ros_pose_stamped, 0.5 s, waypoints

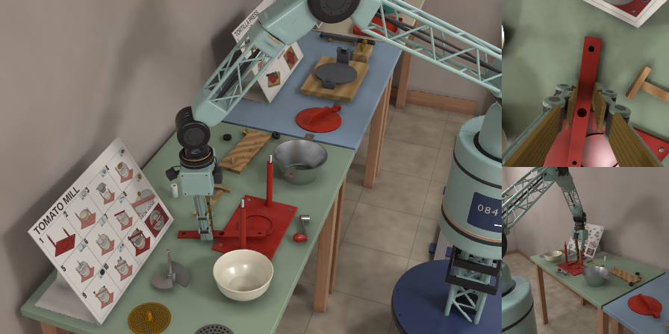R 497 -741 32, -2 7 -100, -95 -31 0, 25. Base. Camera 1757 -106 1270, -75 -30 -59, -37 93 0
pose: {position: {x: 0.4968, y: -0.7413, z: 0.0325}, orientation: {x: -0.809, y: 0.587, z: 0.029, w: 0.020}}
gripper: {position: 0.0250}
base: {forward: 0.0000, left: 0.0000, turn_left: 0.000}

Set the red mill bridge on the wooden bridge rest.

pose: {position: {x: 0.4905, y: -0.7445, z: 0.0650}, orientation: {x: -0.873, y: 0.488, z: 0.022, w: 0.017}}
gripper: {position: 0.0137}
